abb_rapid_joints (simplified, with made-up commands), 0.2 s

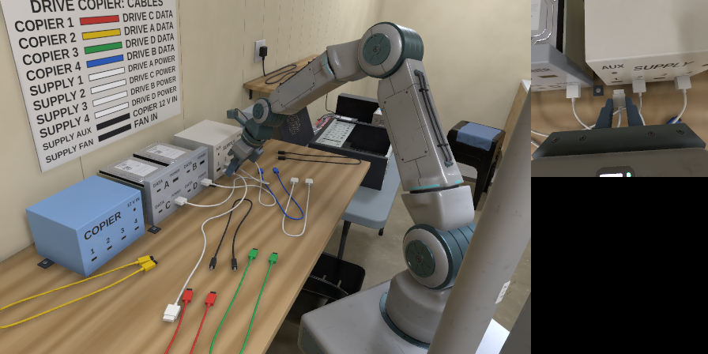R joints 5 32 20 100 4 23 -30, 655 147 40, 39 28 -88, 58 -81 0, 22. Torso joints 579. Base. Camera -248 565 548, 76 -45 -47, -48 -88 6
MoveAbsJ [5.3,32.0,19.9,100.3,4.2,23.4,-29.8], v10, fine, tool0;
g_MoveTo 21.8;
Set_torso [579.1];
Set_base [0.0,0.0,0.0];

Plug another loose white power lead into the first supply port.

MoveAbsJ [4.1,32.7,19.2,98.8,3.9,23.9,-28.9], v30, fine, tool0;
g_MoveTo 0.0;
